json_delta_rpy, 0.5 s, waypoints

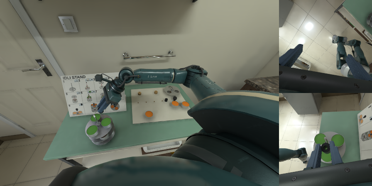R 449 -56 243, 13 69 -71, 98 -18 0, 22. L 277 401 502, 0 0 -100, 0 -100 0, 110. Base. Head -34 41. Camera 99 -47 597, 62 -42 -66, -56 -83 0

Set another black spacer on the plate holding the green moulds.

{"right": {"position": {"x": 6.4, "y": 36.6, "z": -4.4}, "rotation": {"roll": 0.0, "pitch": 0.0, "yaw": 0.1}, "grip": 0.00}, "left": {"position": {"x": 0.0, "y": 0.0, "z": 0.1}}, "head": {"pan": 0.1, "tilt": 0.0}}
